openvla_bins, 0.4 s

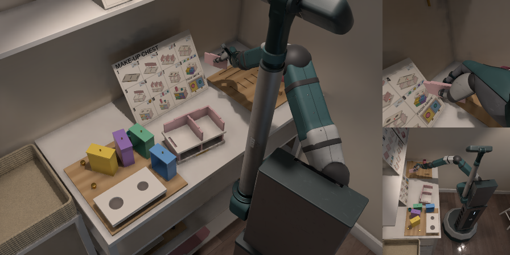R 113 -299 1628, -69 18 70, 49 -60 63, 3, tips 15 37 124, 20 55 126, 4 55 125. Base. Camera 1980, 0 -69 -73

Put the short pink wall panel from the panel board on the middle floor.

128 128 128 128 128 128 0 128 128 128 128 128 128 128 128 128 62 130 116
